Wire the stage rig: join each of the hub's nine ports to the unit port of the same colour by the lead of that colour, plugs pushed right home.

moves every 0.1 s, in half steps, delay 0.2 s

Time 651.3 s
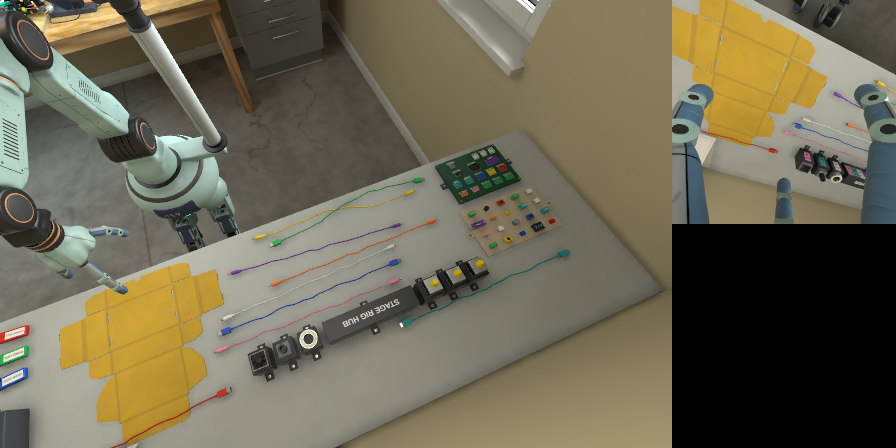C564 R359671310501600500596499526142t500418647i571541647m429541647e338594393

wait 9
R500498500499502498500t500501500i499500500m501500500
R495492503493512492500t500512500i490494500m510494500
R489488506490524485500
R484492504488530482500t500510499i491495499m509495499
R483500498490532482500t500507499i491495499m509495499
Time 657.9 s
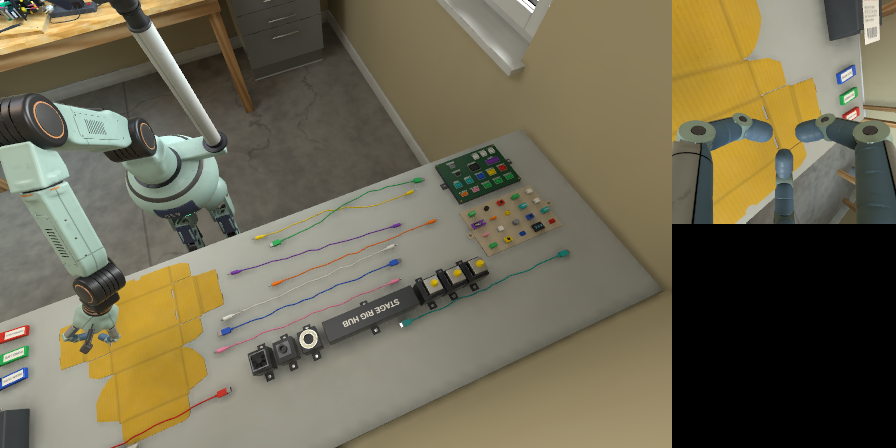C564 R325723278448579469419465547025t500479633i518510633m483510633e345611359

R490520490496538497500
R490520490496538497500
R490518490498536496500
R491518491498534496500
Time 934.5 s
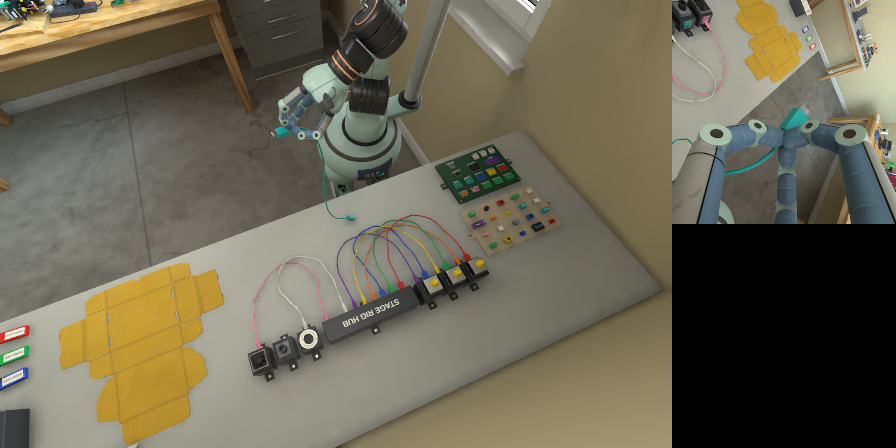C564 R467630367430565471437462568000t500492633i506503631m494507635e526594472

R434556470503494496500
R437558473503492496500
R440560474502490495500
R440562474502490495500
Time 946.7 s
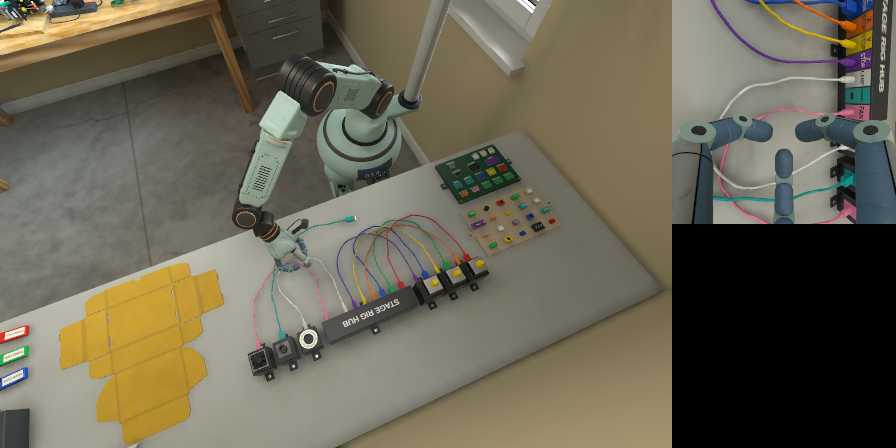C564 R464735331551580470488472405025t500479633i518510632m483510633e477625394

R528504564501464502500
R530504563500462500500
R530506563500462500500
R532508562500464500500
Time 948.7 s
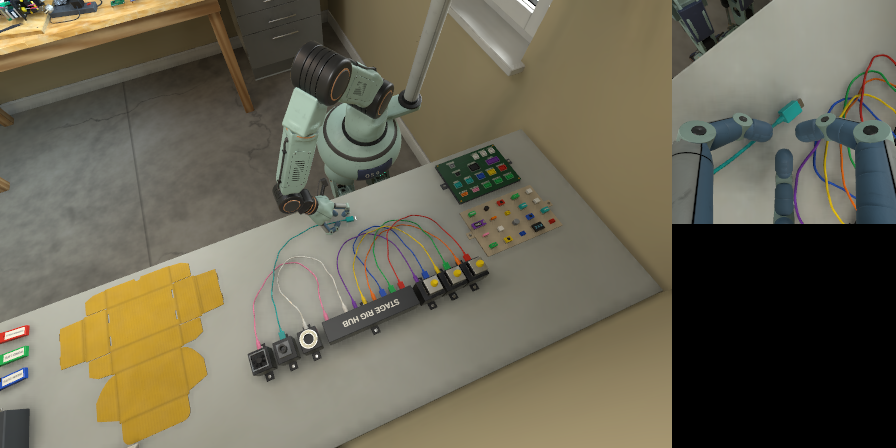C564 R493747375557581512558471424025t500479633i518510632m483510633e486619395

R508516502500502500500
hold
Rm499500500
hold
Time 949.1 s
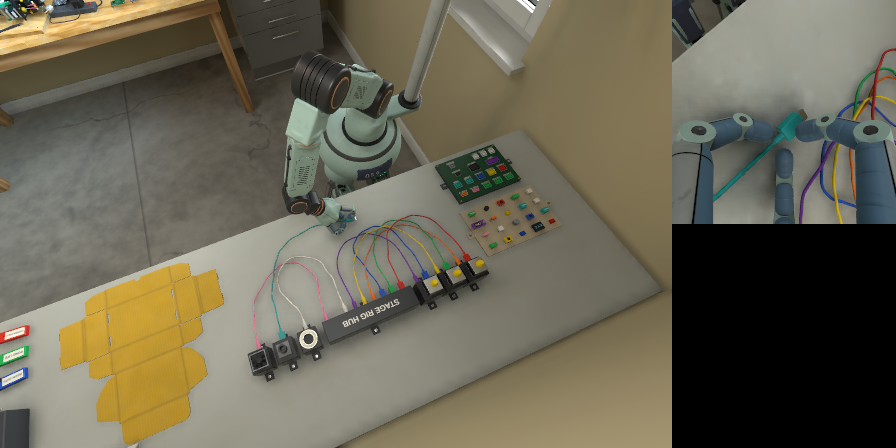C564 R496753376557581510555471421025t500480632i518510632m483510632e485622392

R500504500t500505500i496498500m504497500
R499506498
R497508499i496498500
Rt500504500i496498500m503497500
R499508498i496498500m503497500
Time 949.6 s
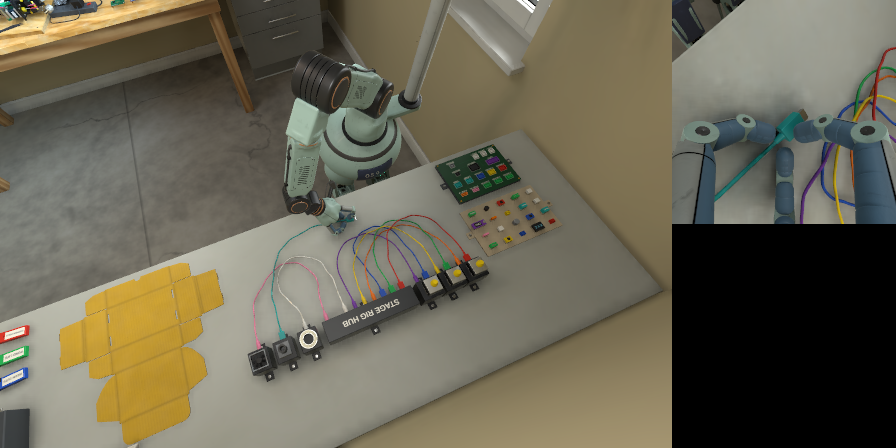C564 R496753376557582510555471421018t500483632i516509633m486509632e485622392

Rt500504500i496498500m503497500
R500508500t500504501i498499500m503496501
Rt500504501i499500500m503496501
Rt500498500m503496500
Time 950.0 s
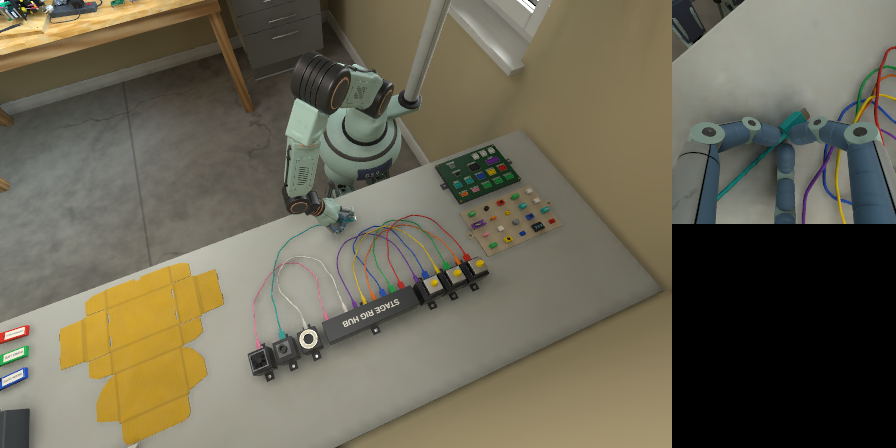C564 R496754376557582510555472421010t500488632i512507633m490508632e485622392

Ri500499500m504496500
Rt500504498i495496497m504496496
R502504499
R501488493
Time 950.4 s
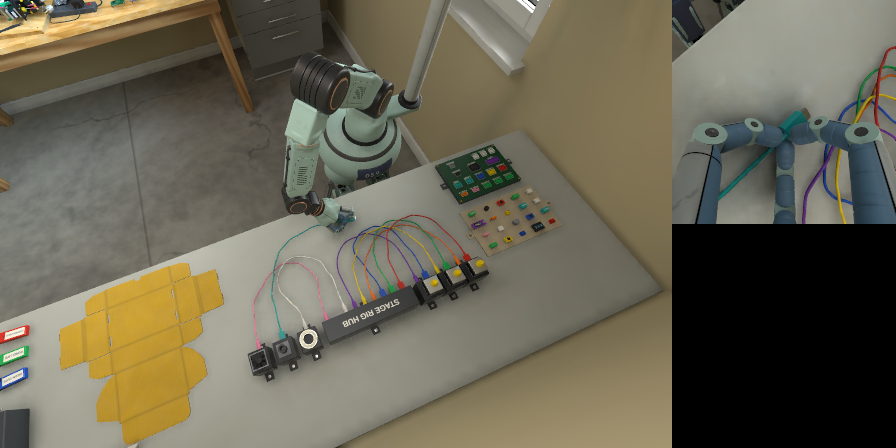C564 R496754376557581510555471421007t500489632i513507633m493505633e485622392

R498468483499502498500i495497497m504496495
R493458470500514500500t500505497i496498498m506495495
R489460458503528501500t500505497m506494494
R486468450503534501500t500506497i497498498m507493494
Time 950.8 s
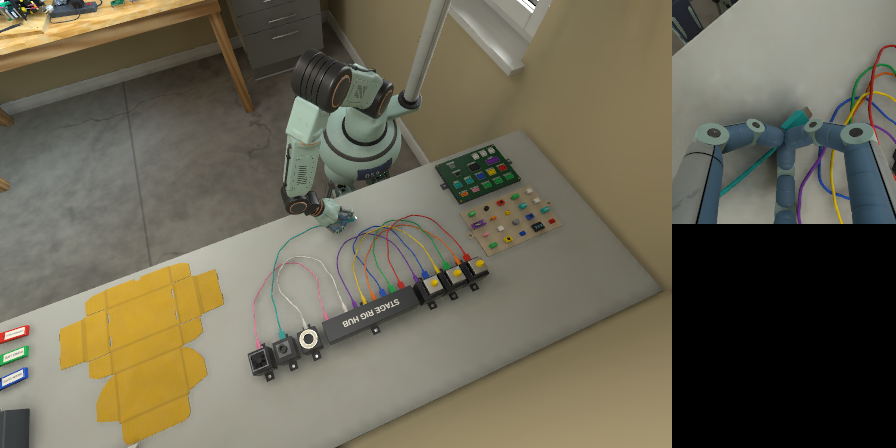C564 R496751374557581509554471421003t500491632i508504630m493506633e486621393

R485474444502536499500t500506496i496498497m508493493
R487480443502536499500t500507496i495498497m509492492
R486482441503538501500i495497497
R489484442503538501500t500508495i494497496m510491491
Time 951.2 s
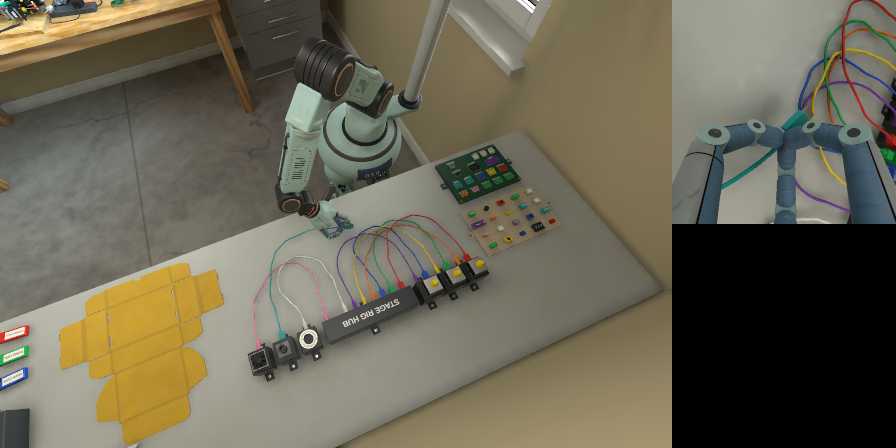C564 R493743363558581497534473410001t500491632i507504629m494507633e488617396

R488488440501536502500i493497495m511490490
R487492443500536500500t500509494i493496495m512490490
R486492441502538499500i492496495m513489489
R488494440502538499500t500510493i491495494m513489488
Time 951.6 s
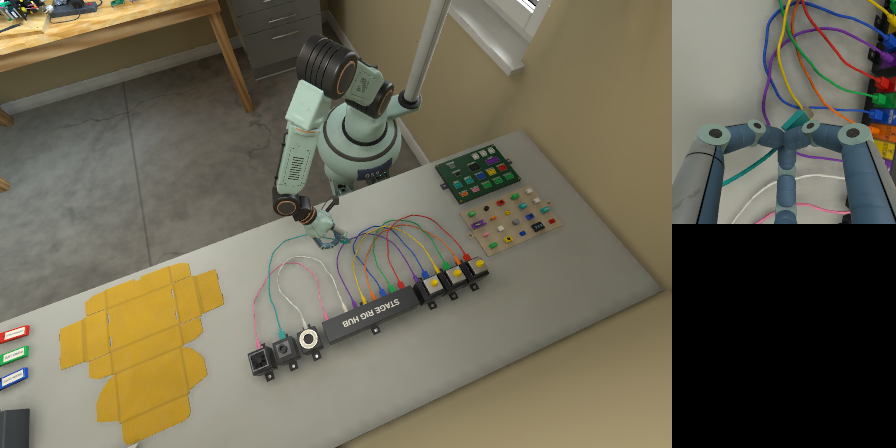C564 R490740350555582483508475404001t500492632i507504629m494507633e489616397

R490496440502536499500t500511493i490495493m514489487
R490498440502536499500t500512492i490495492m515488486
R490498440500538500500t500512491i489494491m516488485
R490500440500538500500
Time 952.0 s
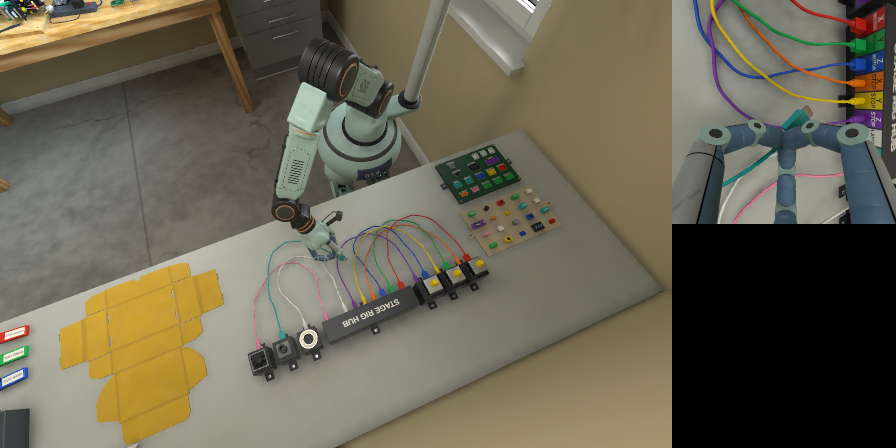C564 R487738337549582470481477405000t500492633i507503630m494507634e490617395

R491504441502536499500t500513490i488493490m517487483
R490506440502536499500i487493489m517486482
R492508440502538499500t500514489m518486481
R495512441500538500500i486492488
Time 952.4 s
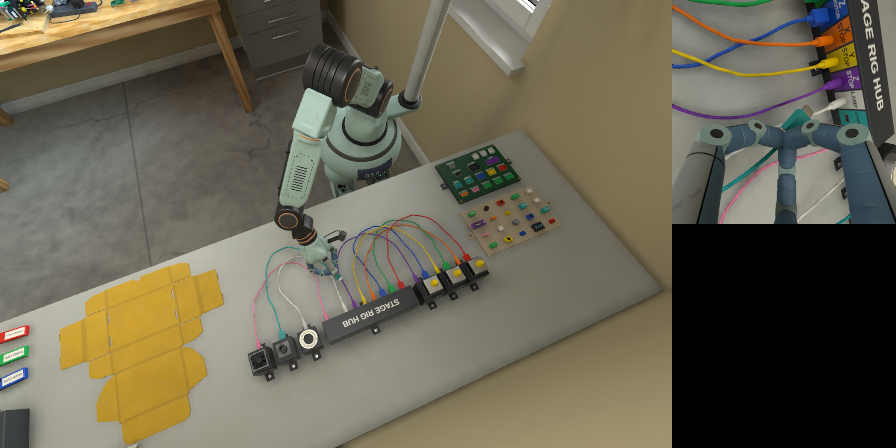C564 R485738323540582459455479413000t500492633i507503630m494507634e492619392

R498518442500536500500t500515488i485492487m519485480
R502524449500534500500
R505526459500530500500t500516488i484491486m520485479
R504518477500518500500t500516487i484491485m521484478
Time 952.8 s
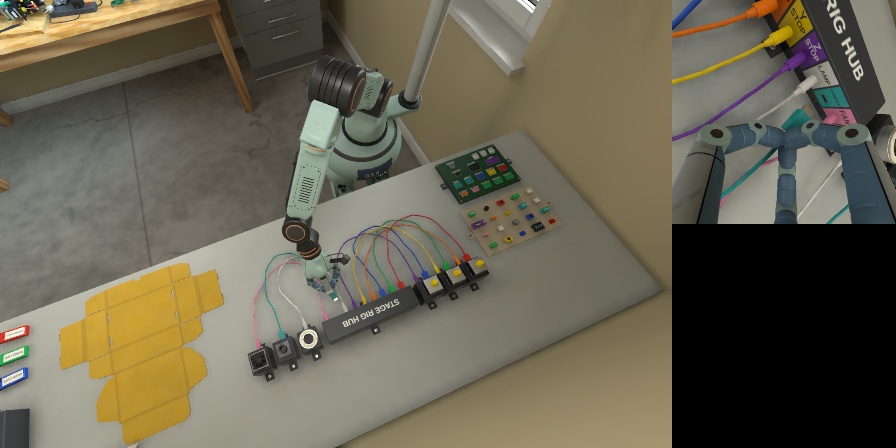C564 R483741310528583451433481429000t500492633i507503630m494507634e494622388

Rt500515488i485491487m519485480
Rt500513490i487493490m516486483
hold
hold
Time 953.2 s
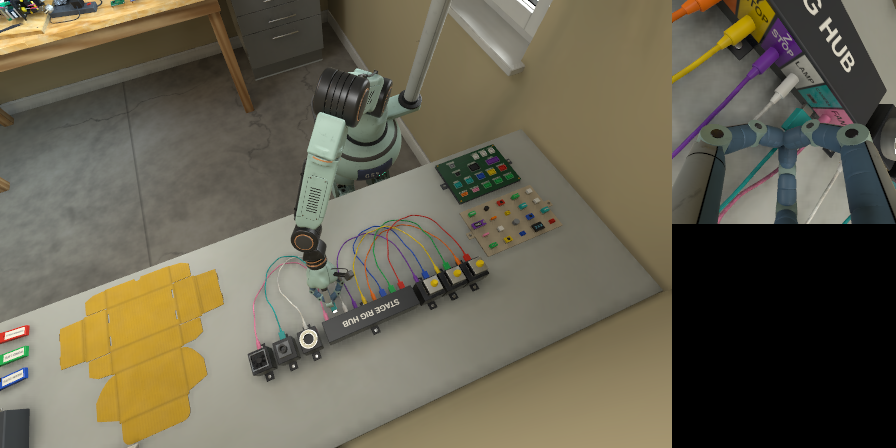C564 R484745304521583448423481439000t500493633i507503630m495507634e496625385

hold
hold
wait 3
R504506491505500502500
R507510483509502504500
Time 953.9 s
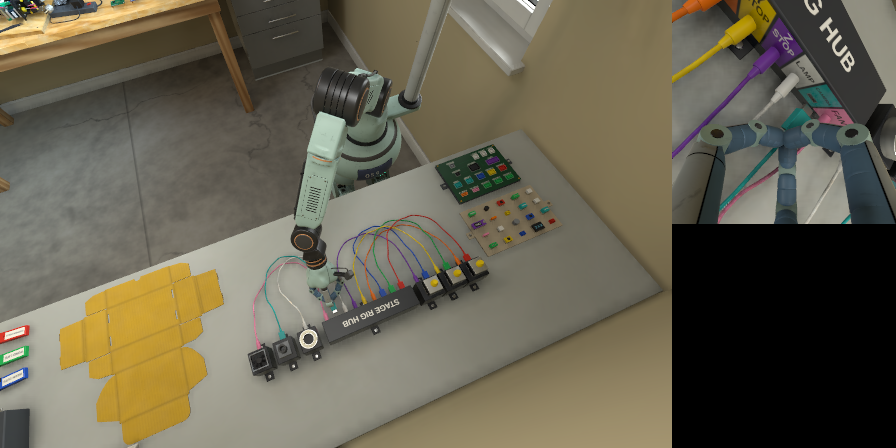C564 R484745304521583448423481439000t500492633i507503630m495507634e496625385

R505508484507502505500
R503502489
R502500492
R504500491
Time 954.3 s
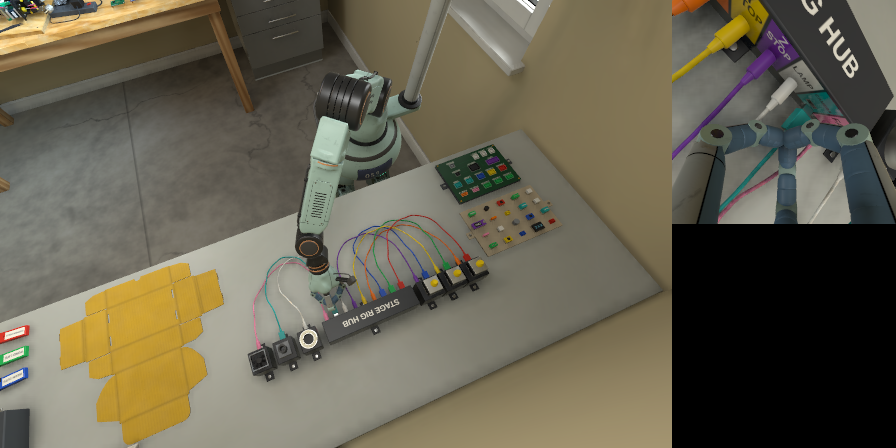C564 R485746301519585452423482438000t500492633i507503630m495507634e497627383

R504500491
R505498488t500515489i485492488m519485481
R504500486t500516487i484491485m520484478
Rt500518485i482490483m522483475
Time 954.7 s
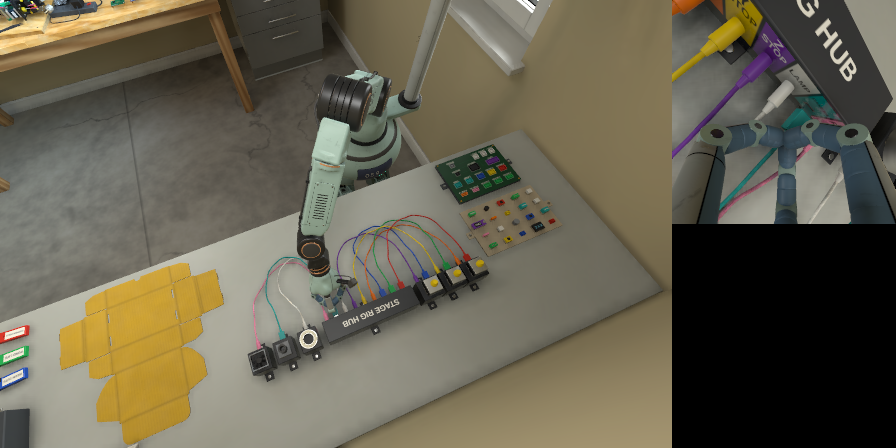C564 R485746301518586452423482439000t500492633i507503630m494507634e498627383

hold
hold
hold
hold
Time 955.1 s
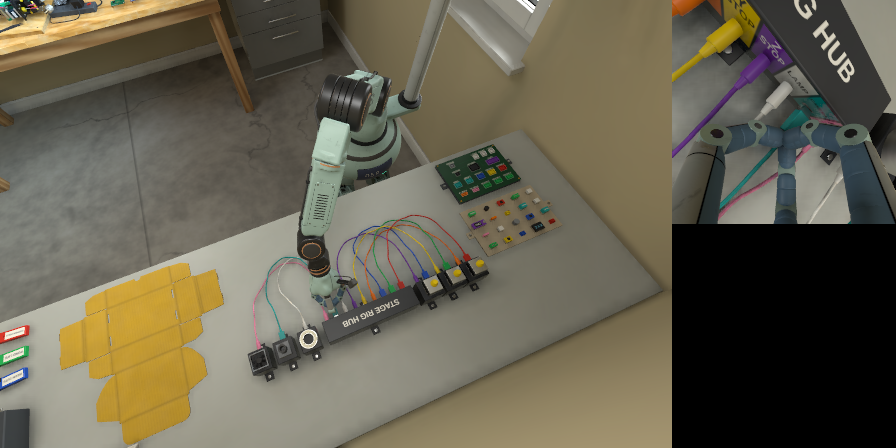C564 R485746300518586452423482439000t500492633i506503630m494507634e498628382

R501500497
R498500505
R495496512
R493490517t500517487i484491485m521484477
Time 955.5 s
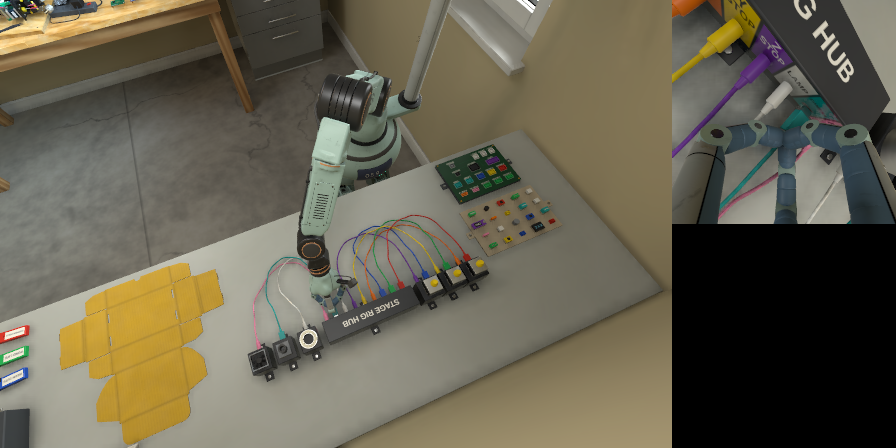C564 R485746300518586452423482439000t500492633i506503630m494507635e498627383

R494492515t500514490i487493490m517486483
hold
Ri487493489
Rt500514489m518486482
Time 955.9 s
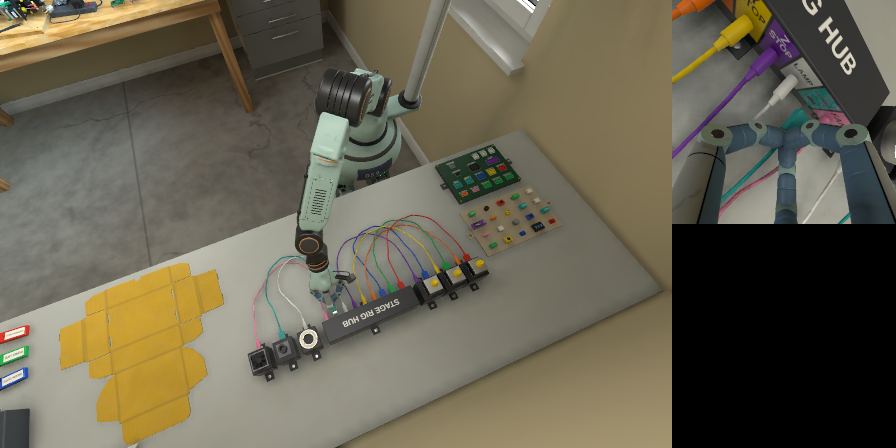C564 R484745303519585451423482439000t500492634i506503631m494507635e497625384

R502500499
R503506494
R505512488503500501500
R505508488
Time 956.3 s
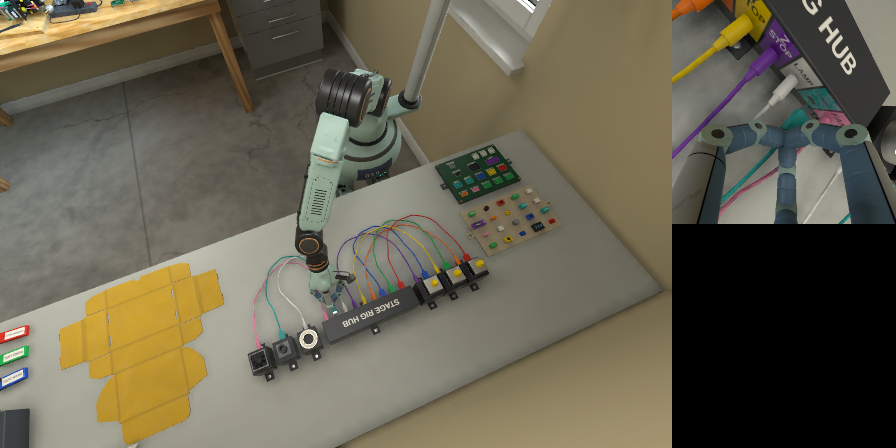C564 R484745303519585452423482439000t500493634i506503631m494507635e497625384

R506502490
R504500491
R504500491
R503500489i486492488m519485481
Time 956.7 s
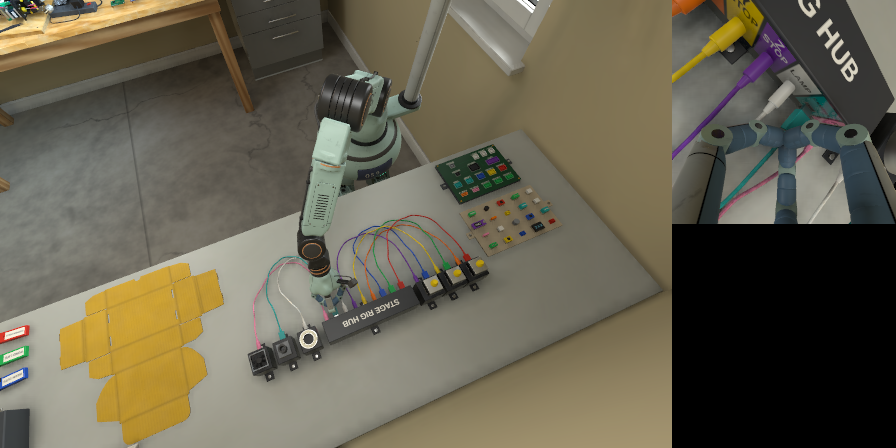C564 R485747301518586453423482438000t500493634i506503631m494507635e498627383

R506500485t500516487i484491485m521484478
Rt500518485i482490483m522483475
Rt500519484i482490482m523483474
hold
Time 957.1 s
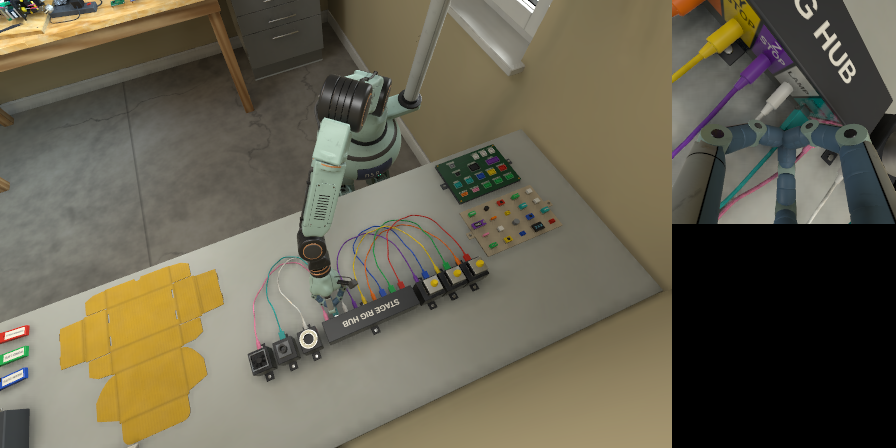C564 R485746300518586453423483438000t500492634i506503631m494507635e498628382

hold
hold
hold
R500502500
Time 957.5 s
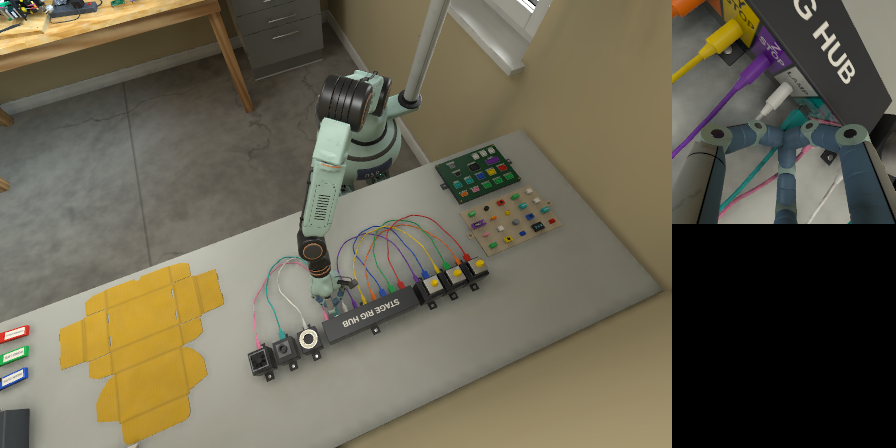C564 R485746300518586453423482438000t500492634i506503631m494507635e498628382

R496500509
R496500509
Rt500516488i485492487m519485480
R501496502t500514489i487493489m518486482
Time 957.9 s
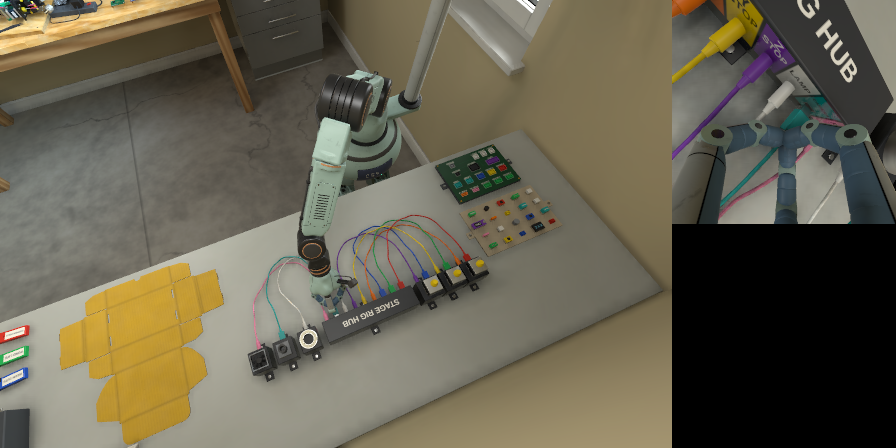C564 R485746301518586453423482438000t500492634i506503631m494507635e498627383

R503494501
R503496496
R503498494
R504500491
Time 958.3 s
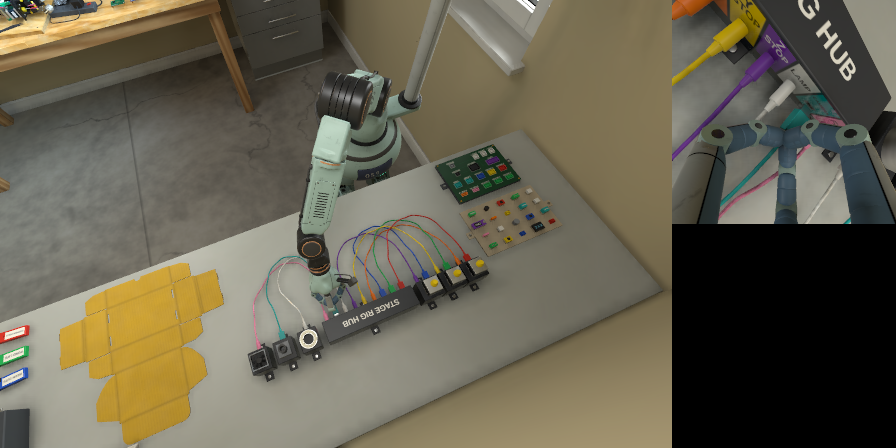C564 R485746301518586453423482438000t500492634i506503631m494507635e498626383

R504500491
R504498491t500515488i486492487m519485480
R505498488t500517487i484491485m521484478
R503500489t500518485i482490483m522483475
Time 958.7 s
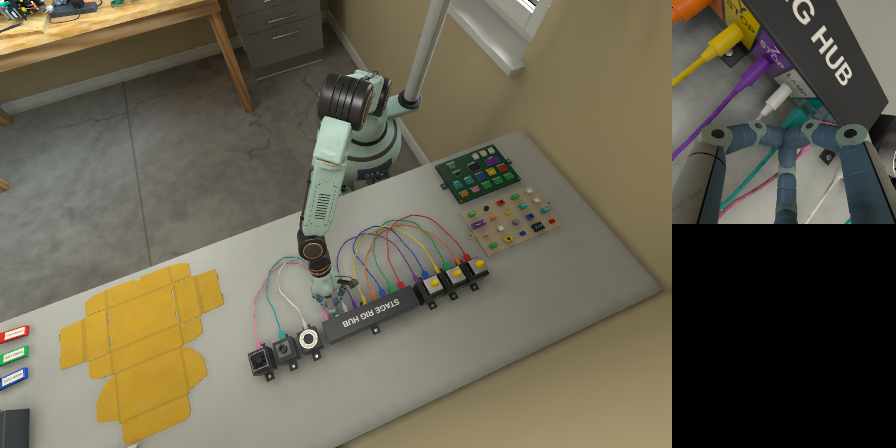C564 R486745300518586453423482438000t500492634i506503631m494507635e498627383

Rt500519484i482489482m523483474
hold
hold
R506502490
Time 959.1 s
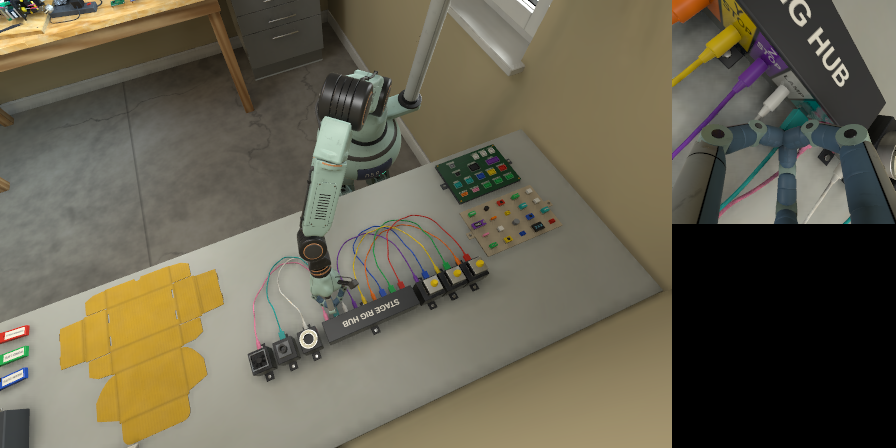C564 R486745300518586453423482438000t500492634i506503631m494508635e498627383

R507502487
R507500485
R507500483
R507502483
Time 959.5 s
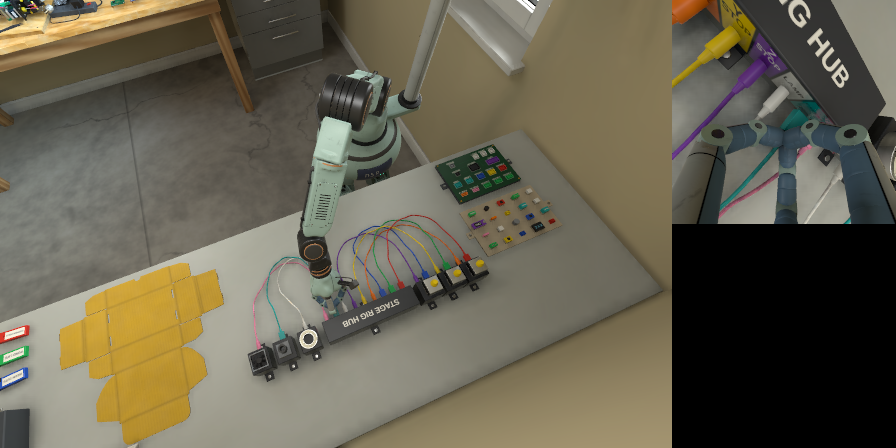C564 R486745299518586453423482438000t500492634i506503631m494508635e498627382

hold
hold
hold
hold
